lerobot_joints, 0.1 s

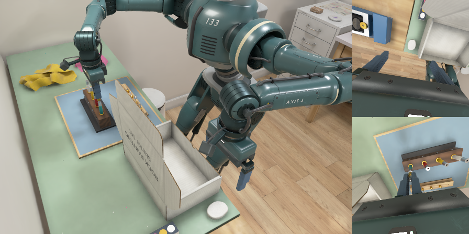R joints 94 25 -94 87 -86 87 -117, 501 -86 161, 1 1 -100, -3 -100 -1, 8. L joints -2 104 9 105 105 -92 17, 365 461 249, 0 0 -100, 0 -100 0, 110. Torso joints 385. Base. Camera 699 762 801, -40 -63 -67, -85 52 2
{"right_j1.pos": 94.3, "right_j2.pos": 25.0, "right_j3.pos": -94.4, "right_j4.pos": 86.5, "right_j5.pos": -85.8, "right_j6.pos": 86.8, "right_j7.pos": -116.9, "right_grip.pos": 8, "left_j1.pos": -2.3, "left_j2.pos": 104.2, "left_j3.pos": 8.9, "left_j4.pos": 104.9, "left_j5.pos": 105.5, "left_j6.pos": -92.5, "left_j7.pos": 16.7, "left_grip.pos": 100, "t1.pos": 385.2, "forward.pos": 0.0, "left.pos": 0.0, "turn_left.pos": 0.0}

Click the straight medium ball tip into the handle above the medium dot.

{"right_j1.pos": 93.7, "right_j2.pos": 24.8, "right_j3.pos": -94.7, "right_j4.pos": 86.2, "right_j5.pos": -86.3, "right_j6.pos": 86.3, "right_j7.pos": -117.0, "right_grip.pos": 0, "left_j1.pos": -2.7, "left_j2.pos": 104.5, "left_j3.pos": 9.1, "left_j4.pos": 104.8, "left_j5.pos": 105.6, "left_j6.pos": -92.3, "left_j7.pos": 16.6, "left_grip.pos": 100, "t1.pos": 385.2, "forward.pos": -0.1, "left.pos": 0.0, "turn_left.pos": 0.0}
